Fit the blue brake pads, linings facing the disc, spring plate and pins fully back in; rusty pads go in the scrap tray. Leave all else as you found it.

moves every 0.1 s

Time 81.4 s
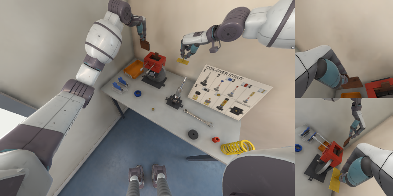C558 R556594388504596526422487561000t522547654i525566655m509555583e654509285 L489592438522596519470525408000t519450653i525433655m509444579e416598318

L478539530509499495500e494520485
L482547524509499495500
L484551521509499495500t510464483
L485552519508499495500
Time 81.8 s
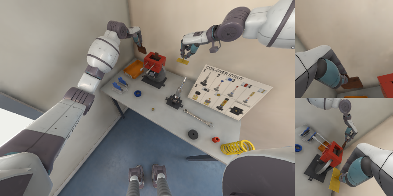C558 R556594388504596527422486561000t522547654i525566655m509555583e654509284 L482610449528592529473536411000t520450653i525433655m509444579e415606312

L486553518508499496500
L488553516508499496500
L489554513508499495500
L492552510508499495500
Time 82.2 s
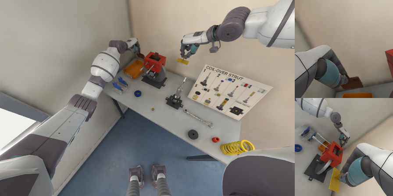C558 R556594388504596527422486561000t522547654i525566655m509555583e654509284 L478628455532587537475545414000t520450653i525433655m509444579e416614307

L494548507507499496500
L497535504506500497500
L498522502
L499509500
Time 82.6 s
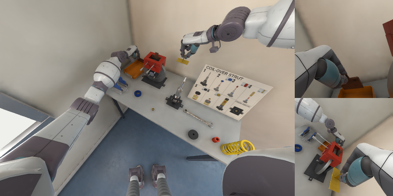C558 R556594388504596527422486561000t522547654i525566655m509555583e654509284 L476644457536583543478552418000t520450653i525433655m509444579e418617304

hold
L500500499
Lt511464483
hold
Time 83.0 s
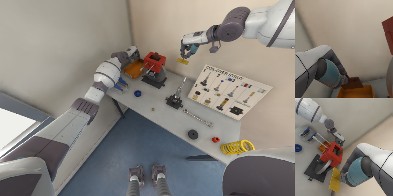C558 R556594388504596527422486561000t522547654i525566655m509555583e654509284 L476644457536583543478552418000t520450653i525433655m509444579e418618304

L500502500
L500507501
L501517501
L502526502
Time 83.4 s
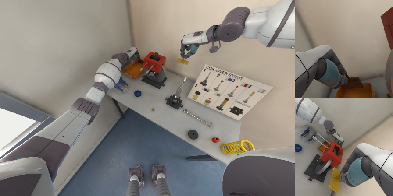C558 R556594388504596527422487561000t522547654i525566655m509555583e654509285 L476649458536583543478552418000t520450653i525433655m509444579e419618305

L502529502
L501522502
L500512501501500500500
hold
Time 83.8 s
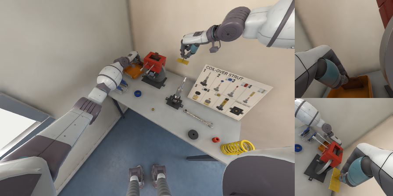C558 R556594388504596526422487561000t522547654i525566655m509555583e654509284 L476657458536583543478553418000t520450653i525433655m509444579e421618305

hold
L500499499
hold
L500502500t509472489i505526488
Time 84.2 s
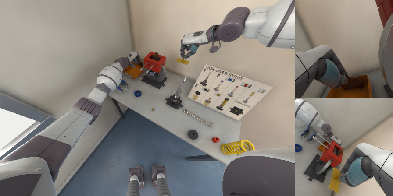C558 R556594388504596527422486561000t522547654i525566655m509555583e654509285 L476657458536583543478553418000t520450653i525433655m509444579e421618305

L498502500499500500500t503490497i501509497
L495504498498500501500t500501500i500499500
L492507494496500503500
L491513490494500504500
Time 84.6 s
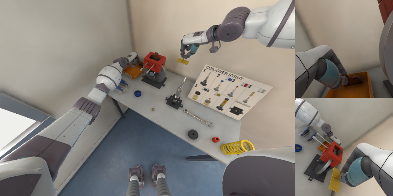C558 R556594388504596527422486561000t522547654i525566655m509555583e654509285 L474660457534585540476549416000t519453653i525431655m509444579e420618305

R500500500 L493517490494500504500t501500500i500500499
L494519490494500503500t501502499i500498499
L496520492495500503500t501506499i499493499m500501504
L495520492495500503500t502510499i499489500m500504505
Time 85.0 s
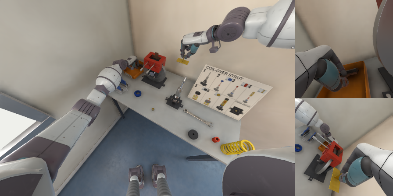C558 R556594388504596526422487561000t522547654i525566655m509555583e654509285 L472668453530589534474541413002t520458653i524426654m509445581e419619303

L494514489496500502500t502512499i498486500m500500506
Rt501506498i501495499 L491508485497500502500t502510499i499491500m500500504e486504491
L491504485498500501500t501506500i499498500m500500503e485505490
L492502489498500501500t500499501i500502501m499500507
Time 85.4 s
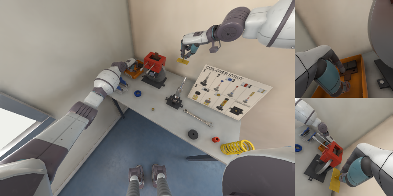C558 R556594388504596527422486561000t522548653i525567656m509555583e654509285 L469671448528591530474537411018t522469652i523416654m509446586e415621300

L496502493m500500503
Lt499496501i500502500m500500503
Lt500498500m500500503
hold
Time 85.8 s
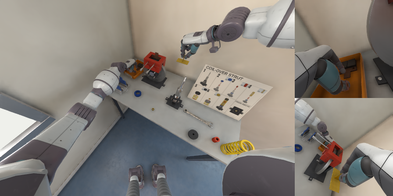C558 R556595388504596526422486561000t522548653i525566656m509555583e654509285 L468672446527592529474536411013t521466653i523419655m509446591e414622299

hold
L499494499499500501500
L499487498498500501500
L498474496496500502500
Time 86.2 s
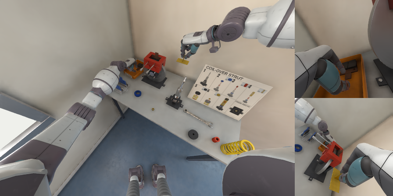C558 R556594388504596527422486561000t522548653i525566656m509555583e654509285 L467668446526592528473535410013t521466653i523419655m509446593e413621299

L496467491494500504500
L488466480495500507500
L481472467497501508500
L477478458498501508500
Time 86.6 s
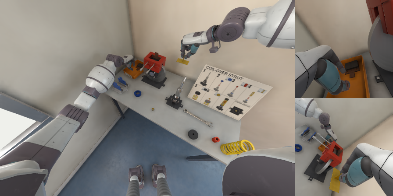C558 R556595388504596526422486561000t522548653i525566656m509555583e653509285 L462656436518596523470527408013t522466653i523419655m509446593e404620296

L476477457499501508500
L477479456499500509500
L477480456499501509500
L478480456499501509500
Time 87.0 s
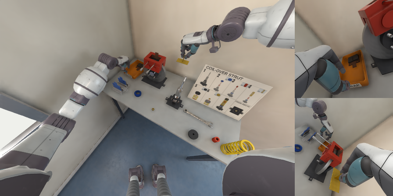C558 R556595388504596526422486561000t522548653i525566656m509555583e654509285 L452647419506597522467523408013t522466653i523419655m509446593e390622284

L477481457499501509500
L479491459499501509500
L481502464499501509500
L487510475499500507500
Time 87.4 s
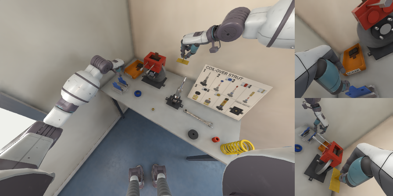C558 R556594388504596527422486561000t522548653i525566656m509555583e654509285 L444644405495597523464519409013t522466653i523419655m509446593e379621274

L493511487499500504500
L498508495
L500504499
hold
